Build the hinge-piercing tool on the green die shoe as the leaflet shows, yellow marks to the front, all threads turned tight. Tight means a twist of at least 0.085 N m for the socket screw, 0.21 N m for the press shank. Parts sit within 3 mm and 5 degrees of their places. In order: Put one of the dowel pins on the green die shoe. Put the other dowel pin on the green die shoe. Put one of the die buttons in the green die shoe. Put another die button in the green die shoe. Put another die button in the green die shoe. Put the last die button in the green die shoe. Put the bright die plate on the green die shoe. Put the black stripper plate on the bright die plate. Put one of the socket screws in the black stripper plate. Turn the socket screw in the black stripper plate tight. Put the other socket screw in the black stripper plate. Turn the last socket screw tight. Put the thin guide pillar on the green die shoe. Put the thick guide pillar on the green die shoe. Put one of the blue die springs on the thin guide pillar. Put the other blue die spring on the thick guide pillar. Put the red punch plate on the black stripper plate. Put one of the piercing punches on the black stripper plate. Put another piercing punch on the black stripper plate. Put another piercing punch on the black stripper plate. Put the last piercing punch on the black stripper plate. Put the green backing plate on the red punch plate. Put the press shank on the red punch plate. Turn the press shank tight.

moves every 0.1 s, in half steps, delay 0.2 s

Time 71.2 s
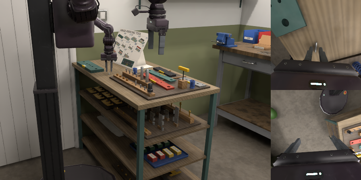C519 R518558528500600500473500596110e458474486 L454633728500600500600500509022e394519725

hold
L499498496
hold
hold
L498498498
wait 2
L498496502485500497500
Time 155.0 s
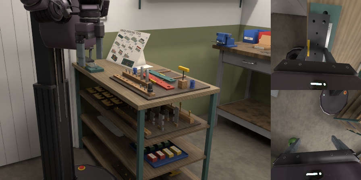C519 R460557477500600500535500594110e387473479 L409623772499600501587500550056e416509706

L510502498
L503504497
L500504498
L500506498
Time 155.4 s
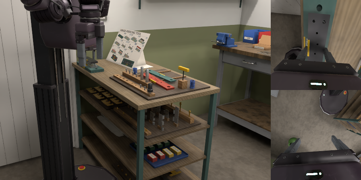C519 R461557477500600500535500594110e387473479 L413625772499600502587500550056e417510707

L500510498
L500510498
L500508498
hold
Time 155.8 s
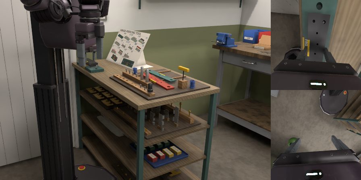C519 R461557477500600500535500594110e387473479 L413629772499600502587500550056e417514707

hold
hold
L500500498500500500516
hold
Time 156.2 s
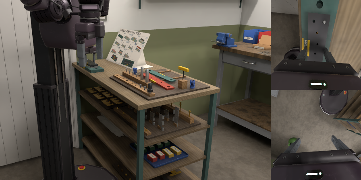C519 R461557477500600500535500594110e387473479 L413630772499600502587500550056e417514708

hold
hold
hold
hold
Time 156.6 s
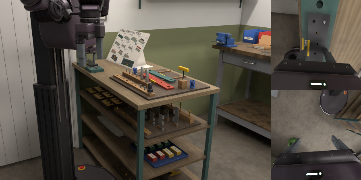C519 R461557477500600500535500594110e387473478 L413630772499600502587500550072e418515708

L500494498
L500486498
L500480498
L500482498
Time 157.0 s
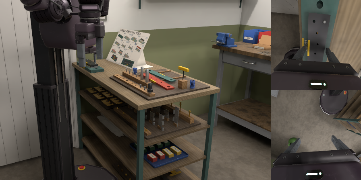C519 R461557477500600500535500594110e387473479 L413629772499600502587500550072e417514708

L500486498
hold
hold
hold
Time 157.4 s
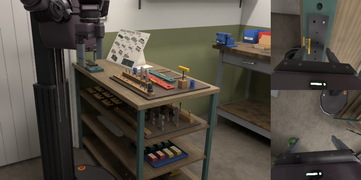C519 R461557477500600500535500594110e387473479 L413626771499600502587500550072e417511707

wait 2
R500494498 L500490500
R500478498e500480502 L500476500e498478498
R500462498e500462502 L500462498e498462498
R500452498e498454502 L500452498e498452498
